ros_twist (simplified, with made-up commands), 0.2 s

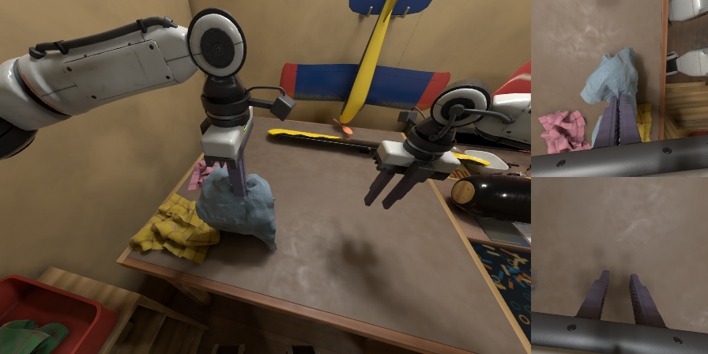R 434 -293 927, 1 5 -100, -19 -98 -5, 35. L 409 57 1006, 0 0 -100, -99 14 0, 3. Base. Head 0 45. Camera 151 0 1300, 71 0 -71, 0 -100 0

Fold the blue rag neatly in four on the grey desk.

right_twist: {linear: {x: 0.000, y: 0.000, z: 0.000}, angular: {x: 0.00, y: 0.00, z: 0.00}}
right_gripper: {position: 0.035}
left_twist: {linear: {x: 0.078, y: -0.111, z: -0.005}, angular: {x: -0.04, y: -0.20, z: -0.11}}
left_gripper: {position: 0.000}
cmd_vel: {linear: {x: 0.000, y: 0.000}, angular: {z: 0.00}}
head: {pan: 0.00, tilt: 0.00}
